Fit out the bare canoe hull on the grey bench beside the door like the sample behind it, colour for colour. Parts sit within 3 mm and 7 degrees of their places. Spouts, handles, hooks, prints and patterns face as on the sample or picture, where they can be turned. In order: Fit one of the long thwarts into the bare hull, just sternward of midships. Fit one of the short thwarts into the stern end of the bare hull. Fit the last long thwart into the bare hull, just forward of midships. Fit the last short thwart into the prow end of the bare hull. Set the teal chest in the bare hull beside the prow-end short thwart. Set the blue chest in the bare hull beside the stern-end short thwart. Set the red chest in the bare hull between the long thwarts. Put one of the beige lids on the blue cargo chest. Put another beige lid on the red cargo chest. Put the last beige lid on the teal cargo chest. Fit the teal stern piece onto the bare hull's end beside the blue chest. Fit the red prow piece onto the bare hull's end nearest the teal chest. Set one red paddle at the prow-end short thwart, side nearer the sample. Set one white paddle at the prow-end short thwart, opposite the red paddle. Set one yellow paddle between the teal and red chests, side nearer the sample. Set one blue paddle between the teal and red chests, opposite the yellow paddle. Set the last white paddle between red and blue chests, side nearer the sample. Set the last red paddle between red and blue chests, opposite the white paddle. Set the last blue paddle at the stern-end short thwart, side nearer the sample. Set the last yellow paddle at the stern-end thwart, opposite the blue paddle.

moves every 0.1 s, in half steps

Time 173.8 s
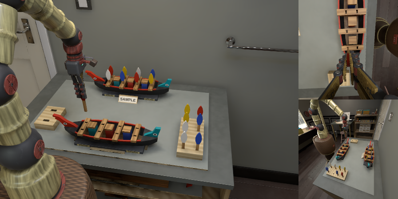C537 R421679500500600499481499402006e411544418

R482570501
R496556498
R502540498
R502528498
R502514498
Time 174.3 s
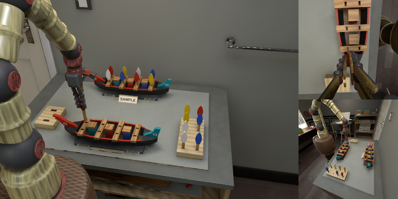C537 R420692501500600500481500402006e411549426

hold
hold
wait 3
R504498498
R506498498
hold
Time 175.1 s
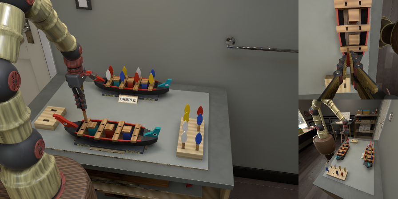C537 R420693501500600500481500402006e412549427

hold
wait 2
R498500498
R498504498
R498508498
R500508498
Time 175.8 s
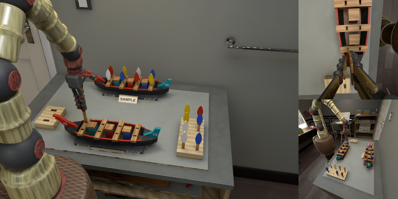C537 R420694501500600500481500402006e411550428

R502508498
R502508498
R502508496
R502508496
R502508496
